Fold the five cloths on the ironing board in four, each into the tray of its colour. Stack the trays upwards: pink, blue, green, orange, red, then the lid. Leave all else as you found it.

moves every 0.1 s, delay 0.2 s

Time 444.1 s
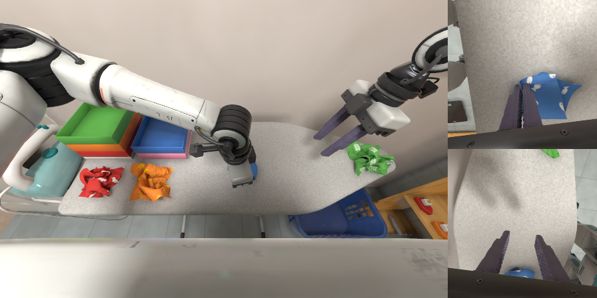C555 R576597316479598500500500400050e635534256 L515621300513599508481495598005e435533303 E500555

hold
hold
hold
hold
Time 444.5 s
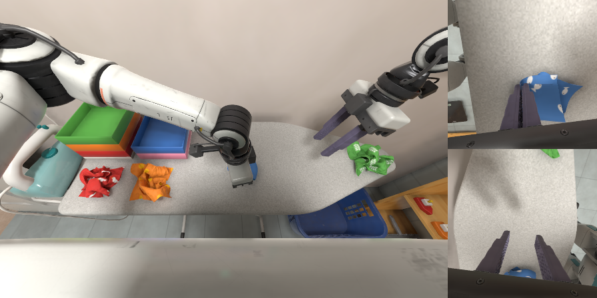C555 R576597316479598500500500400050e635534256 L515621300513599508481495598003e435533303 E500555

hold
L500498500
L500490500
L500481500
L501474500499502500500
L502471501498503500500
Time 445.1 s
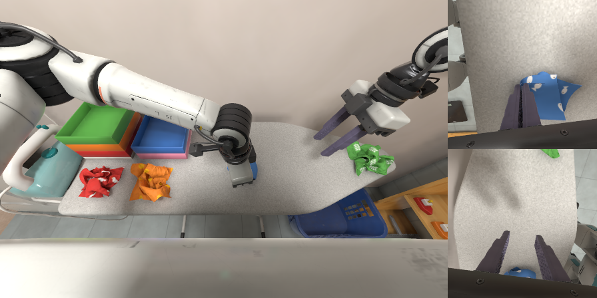C555 R576597316479598500500500400050e635534256 L515618300513599508481495598003e434531303 E500555

L503470503497503500500
L505469504497503499500
L505468504498504499500
L506466505498504499500
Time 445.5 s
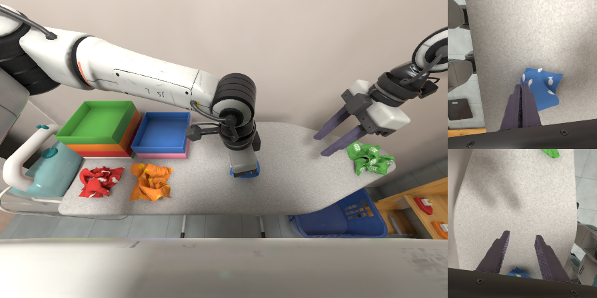C555 R576597316479598500500500400050e635534256 L516603301514599503486498599003e433526302 E500555

L507465505499504499500
L507465506500504498500
L507465507500504498500
L508465509500504498500
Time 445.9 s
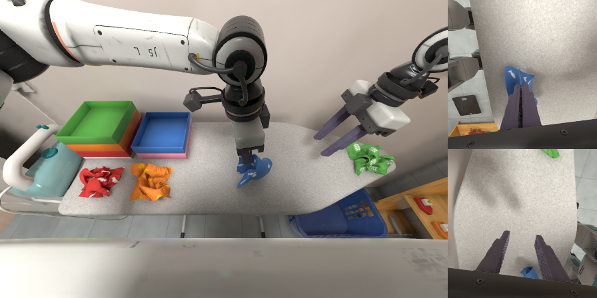C555 R576597316479598500500500400050e635534256 L519590303515599501491500600003e433520301 E500555

L509468509500504497500
L510471510500504497500
L511476511500503498500
L513481512500502499500
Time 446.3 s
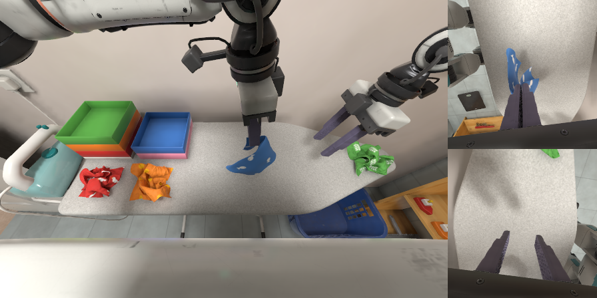C555 R576597316479598500500500400050e635534256 L522575307519598500497500600003e435516300 E500555

L514486514
L515490515
L510494510
hold
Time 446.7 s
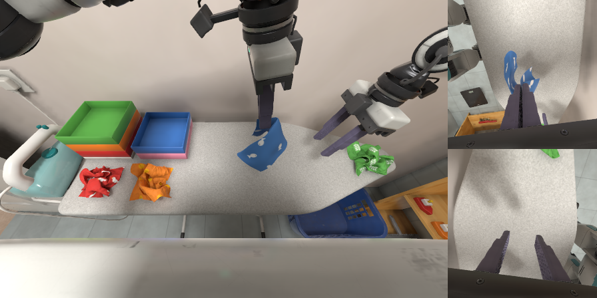C555 R576597316479598500500500400050e635534256 L529567313520598499500501600003e442514300 E500555

R500500500
hold
hold
hold
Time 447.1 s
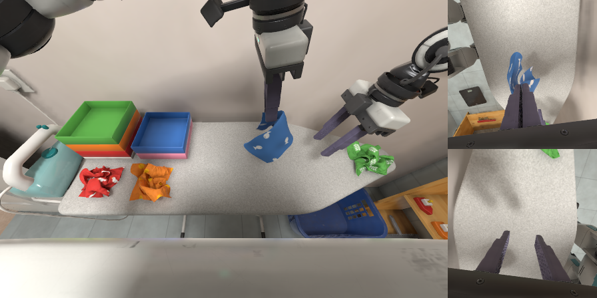C555 R576597316479598500500500400050e635534256 L530566314521598500500500600003e443514299 E500555

hold
hold
hold
hold
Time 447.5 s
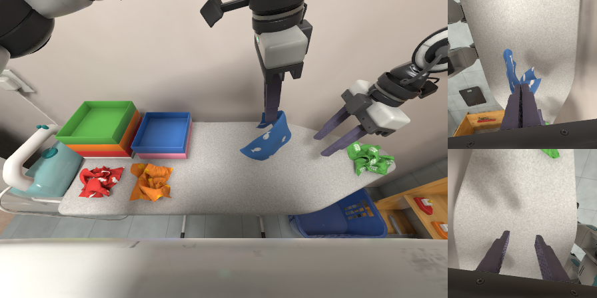C555 R576597316479598500500500400050e635534256 L530566314521598500500500600003e443514299 E500555

hold
hold
hold
hold
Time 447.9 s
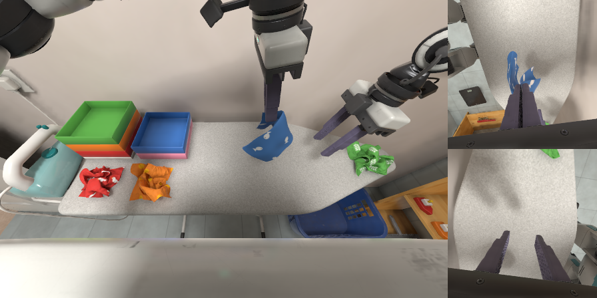C555 R576597316479598500500500400050e635534256 L530566314521598500500500600003e443514299 E500555

hold
hold
hold
hold
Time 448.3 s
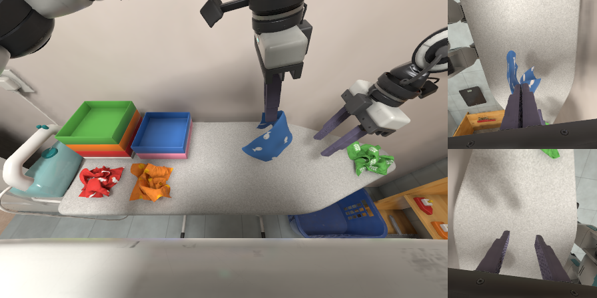C555 R576597316479598500500500400050e635534256 L530566314521598500500500600003e443514299 E500555

hold
hold
hold
hold
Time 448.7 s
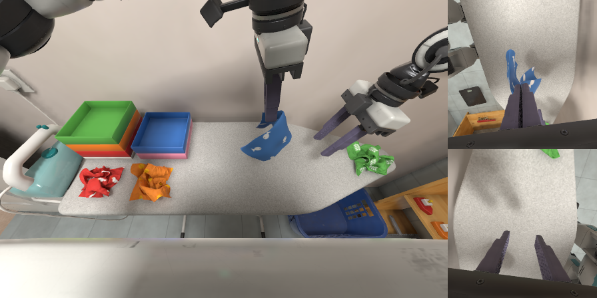C555 R576597316479598500500500400050e635534256 L530566314521598500500500600003e443514299 E500555

hold
hold
hold
hold
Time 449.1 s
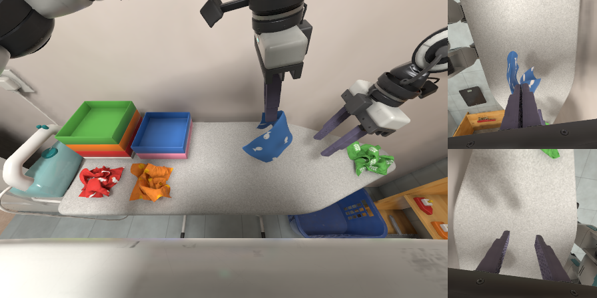C555 R576597316479598500500500400050e635534256 L530566314521598500500500600003e443514299 E500555

hold
hold
hold
hold
